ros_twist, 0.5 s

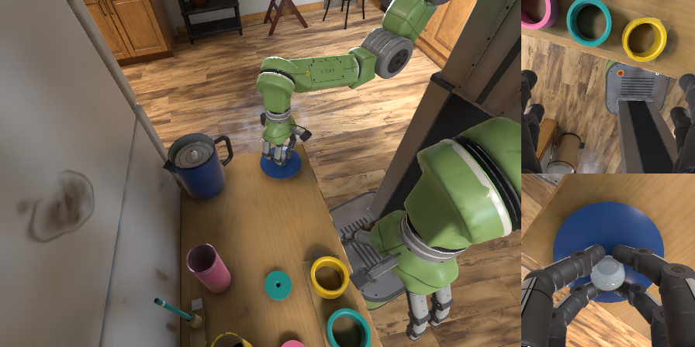R 373 -192 48, 0 0 -100, 87 50 0, 6, tips 19 -10 146, 18 12 146, -18 10 146, -18 -11 146. L 404 219 201, 0 0 -100, 0 -100 0, 126, tips 18 74 147, 18 -74 147, -18 -74 147, -18 74 147. Base. Camera 592 257 630, -19 -57 -80, -90 43 -9

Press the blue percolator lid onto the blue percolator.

right_twist: {linear: {x: 0.036, y: 0.004, z: 0.208}, angular: {x: 0.00, y: 0.00, z: 0.00}}
right_gripper: {position: 0.000}
right_thumb: {thumb_x: 0.000, thumb_y: 0.002, thumb_z: -0.001}
right_index: {index_x: 0.000, index_y: -0.004, index_z: -0.002}
right_middle: {middle_x: 0.000, middle_y: 0.000, middle_z: 0.000}
right_ring: {ring_x: 0.000, ring_y: 0.004, ring_z: 0.000}
left_twist: {linear: {x: 0.000, y: 0.000, z: 0.000}, angular: {x: 0.00, y: 0.00, z: 0.00}}
left_gripper: {position: 0.126}
left_thumb: {thumb_x: 0.000, thumb_y: 0.000, thumb_z: 0.000}
left_index: {index_x: 0.000, index_y: 0.000, index_z: 0.000}
left_middle: {middle_x: 0.000, middle_y: 0.000, middle_z: 0.000}
left_ring: {ring_x: 0.000, ring_y: 0.000, ring_z: 0.000}
cmd_vel: {linear: {x: 0.000, y: 0.000}, angular: {z: 0.000}}
